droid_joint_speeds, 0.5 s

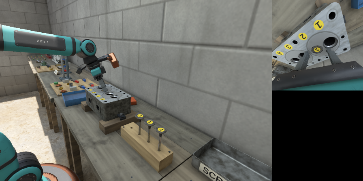R joints -5 -22 121 -13 63 35, 496 -4 957, 32 -17 -93, 43 90 -2, 60. Camera 114 -705 1233, 62 70 -35, 76 -66 3

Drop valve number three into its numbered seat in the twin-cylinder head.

[0.28, -0.01, -0.12, 0.06, 0.11, -0.16, 0.46]
